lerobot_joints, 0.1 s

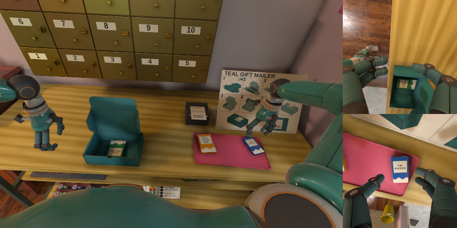R joints 100 82 -108 69 -65 64 -102, 525 -515 90, 0 1 -100, 23 -97 -1, 67, tips 0 -43 146, 12 41 147, -12 42 147. L joints 101 83 -92 110 -85 71 47, 461 309 132, 0 0 -100, 100 0 0, 46, tips 0 32 130, 12 -31 130, -12 -31 130. Torso joints 435. Base. Camera 19 -77 651, 75 -7 -66, -6 -100 4
{"right_j1.pos": 100.3, "right_j2.pos": 81.9, "right_j3.pos": -108.0, "right_j4.pos": 69.1, "right_j5.pos": -65.4, "right_j6.pos": 63.7, "right_j7.pos": -101.9, "right_grip.pos": 53, "right_thumb_x.pos": 0.0, "right_thumb_y.pos": -42.9, "right_thumb_z.pos": 145.5, "right_index_x.pos": 11.5, "right_index_y.pos": 41.4, "right_index_z.pos": 146.9, "right_middle_x.pos": -11.5, "right_middle_y.pos": 41.8, "right_middle_z.pos": 146.8, "left_j1.pos": 101.4, "left_j2.pos": 83.5, "left_j3.pos": -91.5, "left_j4.pos": 110.4, "left_j5.pos": -84.7, "left_j6.pos": 71.4, "left_j7.pos": 47.5, "left_grip.pos": 36, "left_thumb_x.pos": 0.0, "left_thumb_y.pos": 32.1, "left_thumb_z.pos": 129.7, "left_index_x.pos": 11.5, "left_index_y.pos": -30.9, "left_index_z.pos": 130.4, "left_middle_x.pos": -11.5, "left_middle_y.pos": -30.8, "left_middle_z.pos": 130.3, "t1.pos": 435.2, "forward.pos": 0.0, "left.pos": 0.0, "turn_left.pos": 0.0}

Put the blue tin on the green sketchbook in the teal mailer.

{"right_j1.pos": 100.0, "right_j2.pos": 81.8, "right_j3.pos": -108.0, "right_j4.pos": 69.4, "right_j5.pos": -65.7, "right_j6.pos": 63.2, "right_j7.pos": -101.5, "right_grip.pos": 53, "right_thumb_x.pos": 0.0, "right_thumb_y.pos": -42.6, "right_thumb_z.pos": 145.2, "right_index_x.pos": 11.5, "right_index_y.pos": 41.7, "right_index_z.pos": 146.9, "right_middle_x.pos": -11.5, "right_middle_y.pos": 41.2, "right_middle_z.pos": 146.9, "left_j1.pos": 101.4, "left_j2.pos": 83.4, "left_j3.pos": -91.5, "left_j4.pos": 110.4, "left_j5.pos": -84.7, "left_j6.pos": 71.4, "left_j7.pos": 47.5, "left_grip.pos": 37, "left_thumb_x.pos": 0.0, "left_thumb_y.pos": 32.2, "left_thumb_z.pos": 129.6, "left_index_x.pos": 11.5, "left_index_y.pos": -31.1, "left_index_z.pos": 130.3, "left_middle_x.pos": -11.5, "left_middle_y.pos": -30.7, "left_middle_z.pos": 130.0, "t1.pos": 435.2, "forward.pos": 0.0, "left.pos": 0.2, "turn_left.pos": 0.0}
